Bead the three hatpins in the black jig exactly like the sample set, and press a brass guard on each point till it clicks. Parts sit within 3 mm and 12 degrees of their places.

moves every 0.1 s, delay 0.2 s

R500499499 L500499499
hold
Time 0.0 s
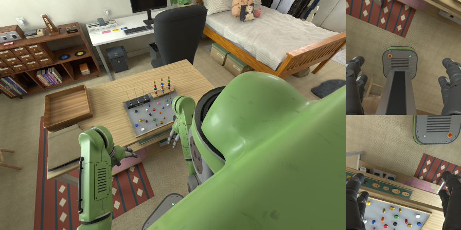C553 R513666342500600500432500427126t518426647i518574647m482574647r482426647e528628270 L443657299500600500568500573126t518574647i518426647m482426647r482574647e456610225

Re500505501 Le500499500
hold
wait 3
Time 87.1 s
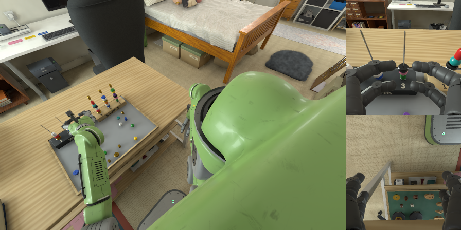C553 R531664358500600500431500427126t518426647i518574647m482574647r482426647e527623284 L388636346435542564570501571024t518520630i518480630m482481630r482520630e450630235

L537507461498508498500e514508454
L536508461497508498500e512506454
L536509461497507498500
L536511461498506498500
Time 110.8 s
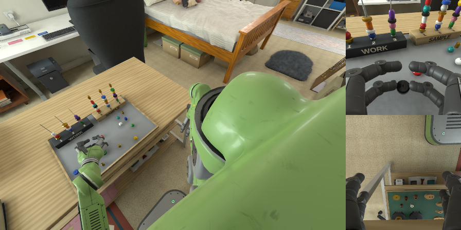C553 R531663358500600500431500427126t518426647i518574647m482574647r482426647e527623285 L404648326458541581589500546009t518515629i518490629m482483631r482517630e459637205

L471456497500490500500
L466460497500489500500
L462464497500489501500
L459469499500490501500
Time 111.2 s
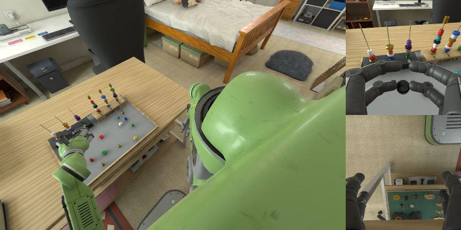C553 R531663358500600500431500427126t518426647i518574647m482574647r482426647e527623285 L393629325448541575582500557009t518515629i518490629m482483631r482517630e456634212

L456472501500490500500
L458478505500491500500
L461485508500493500500
L470492509500496500500
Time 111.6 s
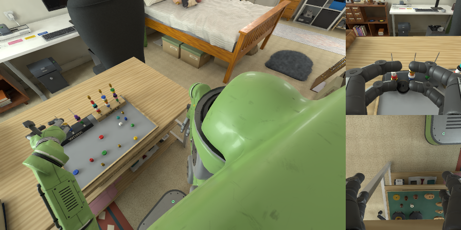C553 R531663358500600500431500427126t518426647i518574647m482574647r482426647e527623285 L372615326436541565571500570009t518515629i518490629m482483631r482517630e446628227

L482497508
L492500505
hold
hold
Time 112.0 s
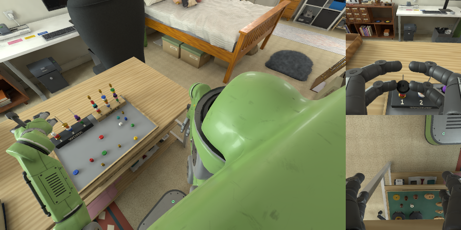C553 R531663358500600500431500427126t518426647i518574647m482574647r482426647e527623284 L363613329434542562569500573009t518515629i518490629m482483631r482517630e441625233

hold
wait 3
L501500499
hold
hold
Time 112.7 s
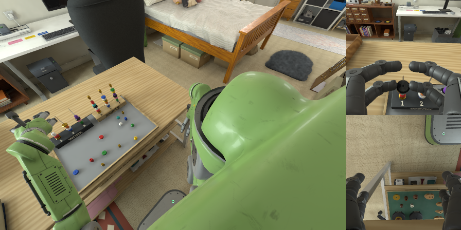C553 R531663358500600500431500427126t518426647i518574647m482574647r482426647e527623284 L363613329434541563569500573009t518515629i518490629m482483631r482517630e441625233

L499499499
L495499503
L491500508
L490501509
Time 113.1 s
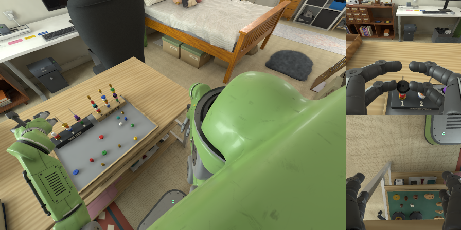C553 R531663358500600500431500427126t518426647i518574647m482574647r482426647e527623284 L363614330434541563569500573009t518515629i518490629m482483631r482517630e441625233

L491501508
L494501505
L498502502
L500502500
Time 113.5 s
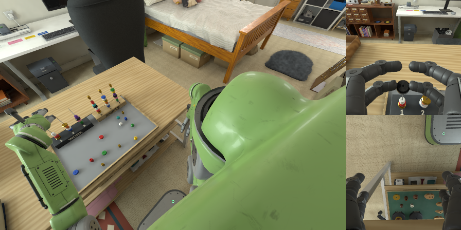C553 R531663358500600500431500427126t518426647i518574647m482574647r482426647e527623284 L358614334434541562569500573009t518515629i518490629m482483631r482517630e438623237

L500502499
L500503498
L500505498
L501512499502500502500
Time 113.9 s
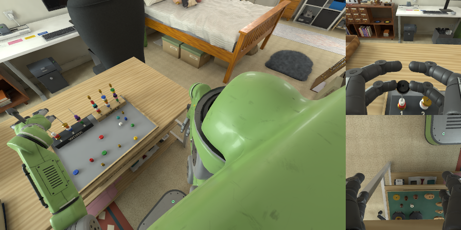C553 R531663358500600500431500427126t518426647i518574647m482574647r482426647e527623284 L358615334434541563569500573009t518515629i518490629m482483631r482517630e438623237

L501521499503500503500
L501530498
L500534498
L500527499
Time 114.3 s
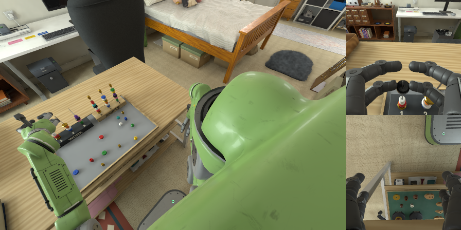C553 R531663358500600500431500427126t518426647i518574647m482574647r482426647e527623284 L358625334433538563569501573009t518515629i518490629m482483631r482517630e440627234

L501517499
L501508499
hold
hold
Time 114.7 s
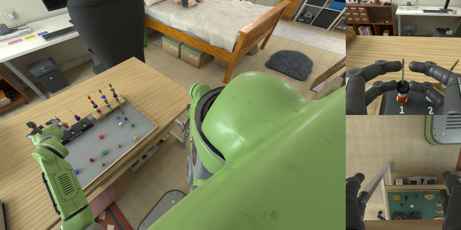C553 R531663358500600500431500427126t518426647i518574647m482574647r482426647e527623284 L358633334433538563569500573009t518515629i518490629m482483631r482517630e441629232

hold
hold
L502499497
L505499494t500502501i500496501m500503499r500498499
L511499489t500506501i500490502m500497499r500503500
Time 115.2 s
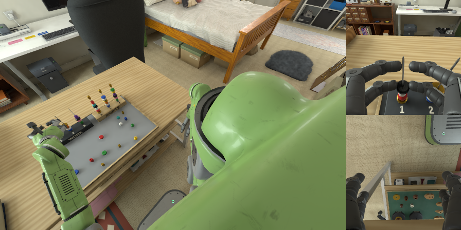C553 R531663358500600500431500427126t518426647i518574647m482574647r482426647e527623284 L358633334433538564569500573009t518515629i518490629m482483631r482517630e441629232

L517499486t500509501i500487502m500493500r500508500
L525500491i500489501m500492500
L531502500499500499500
L537504512498501498500
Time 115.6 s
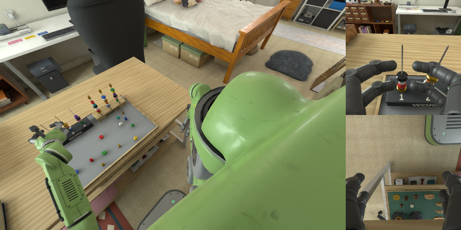C553 R531663358500600500431500427126t518426647i518574647m482574647r482426647e527623284 L364633330433538564569500573026t518522630i518480631m482480630r482521630e444631228

L540505522498502498500
L542506527498502498500
L541506528498502498500
L540506529498502498500
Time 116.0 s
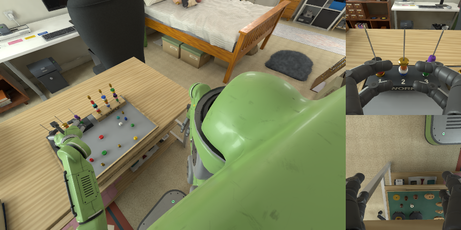C553 R531663358500600500431500427126t518426647i518574647m482574647r482426647e527623285 L381635337435541564570501571033t518525630i518476631m482476630r482524630e449632228

L540507530498502497500
L539507530498502497500
L538509530498502498500
L537510531498502498500
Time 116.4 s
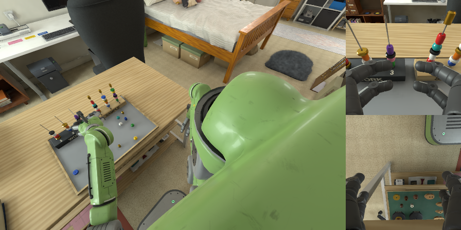C553 R531663358500600500431500427126t518426647i518574647m482574647r482426647e527623284 L399639350438546564572501570033t518525630i518476631m482476630r482524630e452630236

L536511530498502497500
L532512527499502498500
L527513522499502499500
L517512514
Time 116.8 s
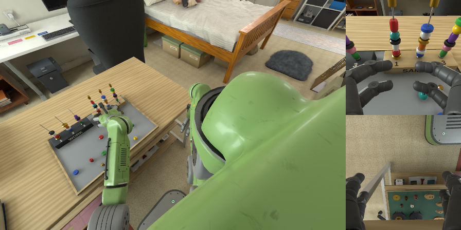C553 R531663358500600500431500427126t518426647i518574647m482574647r482426647e527623284 L415644364441549564573501568033t518525630i518476631m482476630r482524630e456625247

L508509506500501499500
L503505501
hold
L500499498
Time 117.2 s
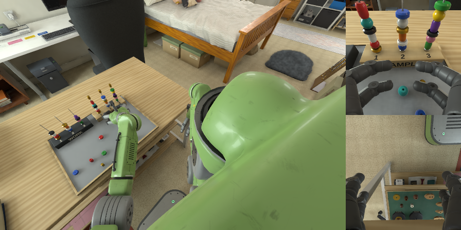C553 R531663358500600500431500427126t518426647i518574647m482574647r482426647e527623284 L421649370442550564574501567033t518525630i518476631m482476630r482524630e459623252

hold
hold
hold
L500507499t500493500i500505500m500505500r500495500
L500514499
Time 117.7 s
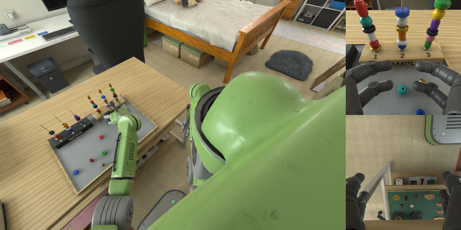C553 R531663358500600500431500427126t518426647i518574647m482574647r482426647e527623284 L421649370442550564574501567033t518525630i518476631m482476630r482524630e459623252

L500514498i500505500m500505500
L500510498i500505500m500505500r500495500
Lt500499500i500505500m500505500r500495500
L500500499t500499500
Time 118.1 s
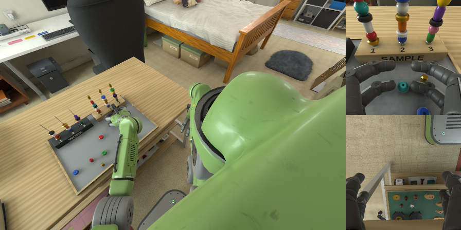C553 R531663358500600500431500427126t518426647i518574647m482574647r482426647e527623284 L421655369442550564574501567021t518518630i518481631m482481630r482520630e459624252

Lt500497500r500497500
Lt500501500i500502499m500502499r500498499
Lt500500499i500503498m500504498r500496498
hold
Lt500498499i500504499m500506498r500495498
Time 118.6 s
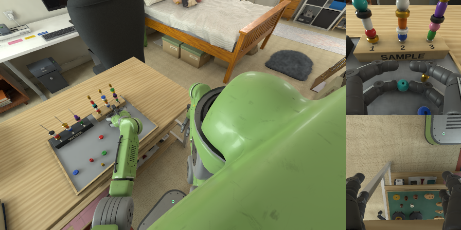C553 R531663358500600500431500427126t518426647i518574647m482574647r482426647e527623284 L421656369442550564574500567015t518516630i518485630m482484631r482516631e459624252

Lr500495498
L500498499i500502500
L500495499m500505498
L500491499
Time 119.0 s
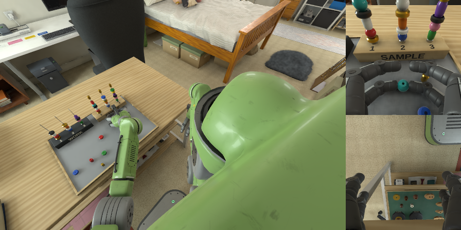C553 R531663358500600500431500427126t518426647i518574647m482574647r482426647e527623284 L421656369442550564574501567010t518515629i518489629m482485630r482516630e459624252

L498480497t500499501i500496502m500501500r500498500
L494468493
L485463486500499500500
L477462480500498500500r500497500
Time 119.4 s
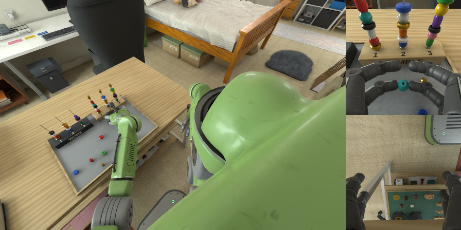C553 R531664358500600500431500427126t518426647i518574647m482574647r482426647e527623284 L421649369442550564575501567011t518515630i518488630m482484631r482516631e458623252

L471466476500498500500m500503499
L467470474500498500500r500496499
Re500499501 L465474473500498500500e488504490
L464476472500498500500m500504499
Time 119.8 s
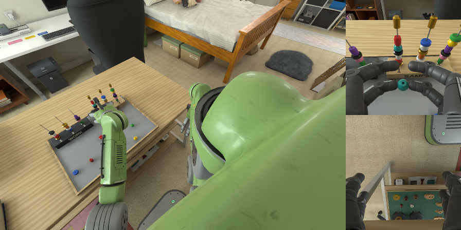C553 R531663358500600500431500427126t518426647i518574647m482574647r482426647e527623284 L410634360441550563573500568012t518514630i518486631m482484631r482516632e455623248

L464478471500498500500r500496498
L463479471500497500500
L462481471m500504498
L461483471500498500500m500505498r500495498
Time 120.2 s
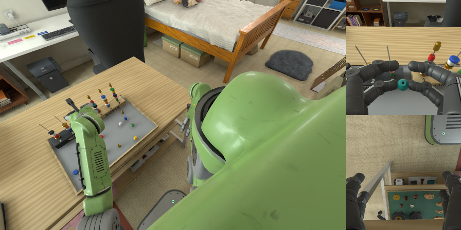C553 R531663358500600500432500427126t518426647i518574647m482574647r482426647e527622284 L394623348440551562571500570012t518514630i518486631m482484632r482516632e450624242

L460485471500498501500r500495497
L460486472m500505497
L463488476500498500500
L467492482m500506497
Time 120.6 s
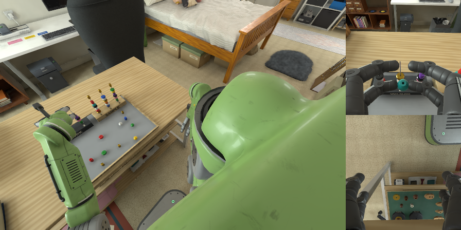C553 R531663358500600500431500427126t518426647i518574647m482574647r482426647e527622284 L376616336438550560570501572012t518514630i518486631m482484631r482515631e444623238

L476495489
L485498495r500495497
L493500498r500494497
Lm500506497
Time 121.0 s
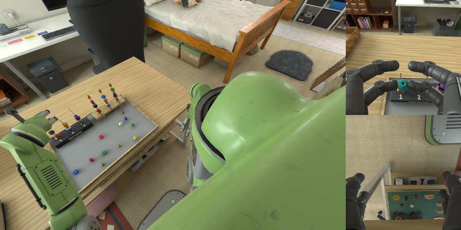C553 R531663358500600500431500427126t518426647i518574647m482574647r482426647e527622284 L363613330437551559569500573012t518514630i518486631m482484631r482515631e438622237

hold
Lm500507497
Le501495498
L497499503
L493499507
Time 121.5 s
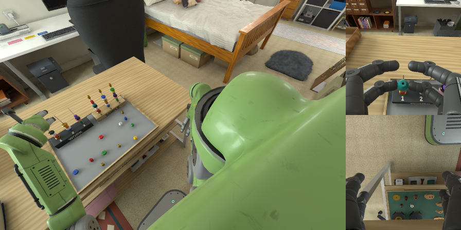C553 R531663358500600500431500427126t518426647i518574647m482574647r482426647e527622284 L362613330437550559569500573012t518514630i518486631m482484631r482515631e438622237

L491502509m500507497r500493497
L491501508
L494501505
L498501501m500508497
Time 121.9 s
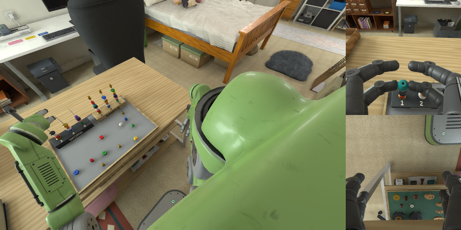C553 R531664358500600500431500427126t518426647i518574647m482574647r482426647e527623284 L360615333437550559569501573012t518514630i518486631m482485631r482515631e436620239

L500502499
L500503499
L500503499
L500504499
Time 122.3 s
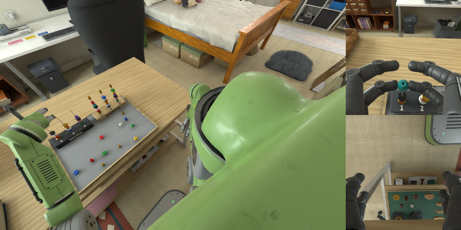C553 R531664358500600500431500427126t518426647i518574647m482574647r482426647e527623284 L358616334437550559569500573012t518514630i518486631m482485631r482515631e436620240

L501508498503500503500r500492497
L501514498505500506500m500508496
L501523498505500505500
L501531498504500504500r500492497
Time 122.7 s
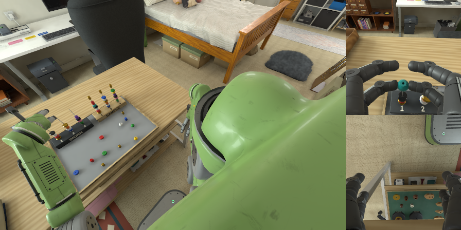C553 R531664358500600500431500427126t518426647i518574647m482574647r482426647e527623284 L358619334435547560568501573012t518514630i518486631m482485631r482515631e438623237

L501527499
L501519499m500509496
L501509499
hold
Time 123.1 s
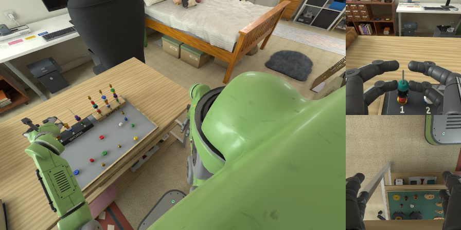C553 R531664358500600500431500427126t518426647i518574647m482574647r482426647e527623284 L358630334433541562568501573012t518514630i518486631m482485631r482515631e440628233

Lr500491496
hold
Lt500502500i500498500m500507495r500493496
L502500498t500508500i500492500m500501496r500500497
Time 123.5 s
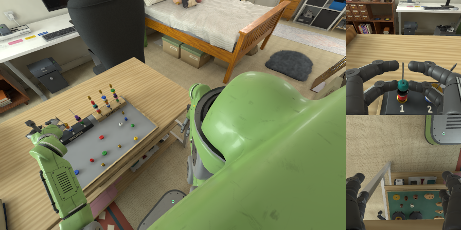C553 R531664358500600500431500427126t518426647i518574647m482574647r482426647e527623284 L358632334433541562568501573012t518514630i518486631m482485631r482515631e441628233

L504499496t500510501i500490500m500497496r500504497
L509499490m500496497r500506498
L516499485t500504500m500494499r500507499
L524500488m500494503r500506502
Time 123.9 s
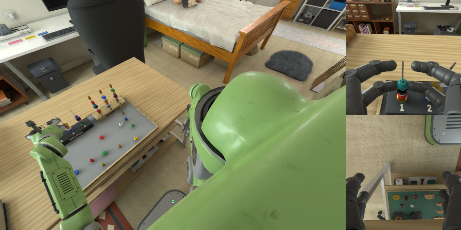C553 R531664358500600500431500427126t518426647i518574647m482574647r482426647e527623284 L359632334433541562568501573025t518521631i518480631m482484629r482516629e441628232

L531502495500501499500m500495503r500504502
L538504505499502499500
L543506513498501499500
L546507518498501498500
